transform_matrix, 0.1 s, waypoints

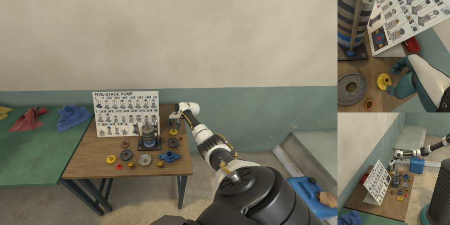R 523 -524 62, 0 0 -100, 99 17 0, 35, tips 15 21 124, 23 72 125, 6 72 125, -10 40 66, -21 39 60. Base. Head -42 41. Camera 57 -62 756, 56 -50 -65, -67 -75 0
matrix: -0.168 0.986 -0.003 0.523 0.986 0.168 0.004 -0.524 0.005 -0.002 -1.000 0.062; gripper: 0.035; thumb: 0.015 0.021 0.124; index: 0.023 0.072 0.125; middle: 0.006 0.072 0.125; ring: -0.010 0.040 0.066; little: -0.021 0.039 0.060
base: 0.000 0.000 0.000
head: -0.728 0.709

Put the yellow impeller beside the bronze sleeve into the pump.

matrix: -0.167 0.986 -0.001 0.525 0.986 0.167 -0.004 -0.525 -0.004 -0.002 -1.000 0.061; middle: 0.006 0.073 0.126
head: -0.713 0.709
